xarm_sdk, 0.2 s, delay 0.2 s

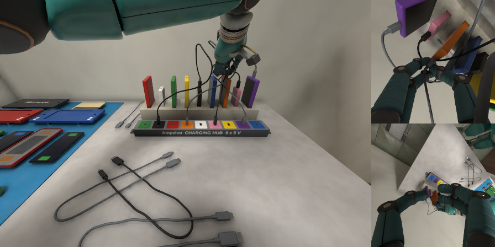R 462 -370 368, 1 26 -97, -64 74 19, 16, tips 0 -17 129, 12 16 130, -12 16 131. L 650 -134 175, 70 -18 -69, -34 77 -55, 0, tips 0 0 141, 12 -12 148, -12 4 142. Base. Head 0 33. Camera 197 0 260, 84 0 -54, 0 -100 0
right.set_servo_cartesian([462.3, -370.1, 367.9, 168.7, 10.0, -141.3])
right.set_gripper_position(107)
right.move_thumb(0.0, -17.0, 129.1)
right.move_index(11.5, 15.8, 130.3)
right.move_middle(-11.5, 16.1, 130.5)
left.set_servo_cartesian([650.4, -133.8, 175.2, -141.4, 28.5, -135.5])
left.set_gripper_position(0)
left.move_thumb(0.0, 0.2, 141.3)
left.move_index(11.5, -12.1, 148.4)
left.move_middle(-11.5, 4.2, 142.1)
base.move(0.0, 0.0, 0.0)
head.move(-0.1, 33.0)

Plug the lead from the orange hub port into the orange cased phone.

right.set_servo_cartesian([462.6, -369.9, 366.8, 168.7, 9.9, -141.3])
right.set_gripper_position(110)
right.move_index(11.5, 16.3, 130.4)
right.move_middle(-11.5, 16.2, 130.4)
left.set_servo_cartesian([650.2, -133.7, 174.7, -141.4, 28.4, -135.6])
left.set_gripper_position(326)
left.move_thumb(0.0, 33.1, 145.7)
left.move_index(11.5, -34.1, 146.1)
left.move_middle(-11.5, -31.6, 146.3)
